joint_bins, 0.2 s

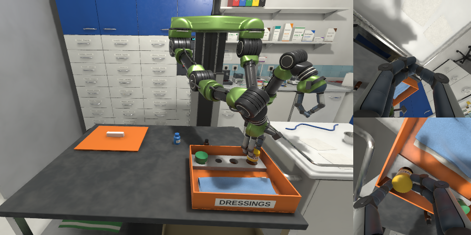R joints -19 60 36 42 -107 80, 684 72 954, -2 3 -100, 61 -79 -4, 34, tips 0 -47 146, 12 4 144, -12 4 144. L joints 5 26 124 -23 -101 -157, 587 311 1082, 22 4 -98, 75 64 19, 0, tips 0 0 140, 12 0 144, -12 4 142. Torso joints 592. Base. Camera 1203 -208 1318, -92 -2 -39, -3 100 1

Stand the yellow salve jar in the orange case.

128 128 123 127 132 125 38 128 128 128 128 128 128 128 128 128 128 128 128 128 128 128 0 128 128 128 128 128 128 128 128 128 128 128 128 128
